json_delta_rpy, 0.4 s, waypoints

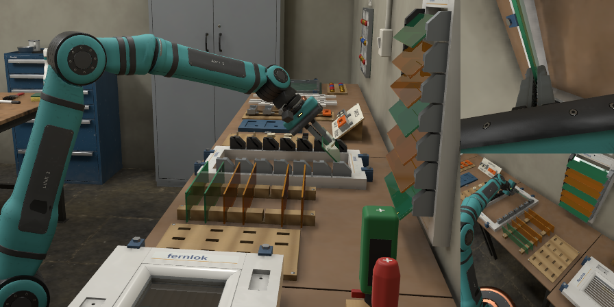R 901 188 94, 66 -23 -71, -68 21 -70, 4. Base. Camera 392 -1343 483, 14 96 -26, 99 -15 -1

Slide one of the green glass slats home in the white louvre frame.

{"arm": {"position": {"x": 15.1, "y": -4.6, "z": -15.3}, "rotation": {"roll": 0.1, "pitch": -0.1, "yaw": 0.1}, "grip": 0.00}, "base": {"forward": -0.2, "left": -0.1, "turn_left": 0.0}}
